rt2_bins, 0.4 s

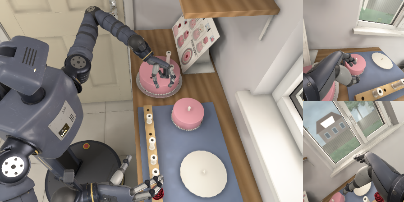R 492 -119 337, 37 91 -21, 92 -33 21, 96, tips 15 -12 123, 21 106 124, 4 106 125, -13 107 122, -28 104 102. L 437 316 191, 32 -65 -69, -90 -43 -1, 40, tips 15 -19 124, 24 -74 125, 6 -74 126, -10 -40 66, -21 -39 59. Base. Camera 571 -316 980, -16 55 -82, 95 31 2

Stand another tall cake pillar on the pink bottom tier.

0 128 128 128 128 128 128 0 128 128 128 128 128 128 128 128 128 128 128 128 128 128 128 143 53 113 126 129 73 148 128 128 128 128 128 128 128 128 128 128 128 128 128 128 128 128 128 128
